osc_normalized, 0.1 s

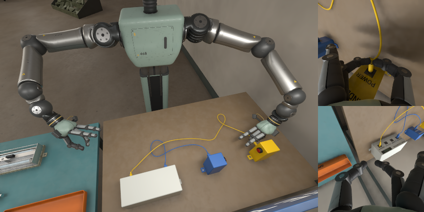R 520 -370 1023, 44 54 -71, -21 84 50, 17, tips 0 -19 145, 23 102 129, 0 17 146, -23 101 130. L 522 511 864, 25 -45 -86, -12 86 -49, 2, tips 0 13 129, 23 -87 142, 0 -7 131, -23 -78 145. Base. Camera 833 -24 1643, -63 3 -78, 9 99 -4

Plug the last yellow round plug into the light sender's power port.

[0.000, 0.000, 0.000, 0.000, 0.000, 0.000, 0.72, 0.000, 0.000, 0.000, 0.000, 0.000, 0.000, 0.000, 0.000, 0.000, 0.000, 0.000, 0.000, 0.009, 0.005, 0.008, 0.000, 0.000, 0.000, 1.00, 0.000, -0.010, -0.006, 0.000, 0.000, 0.000, 0.000, 0.010, -0.007, 0.000, 0.000, 0.000, 0.000, 0.000, 0.000]
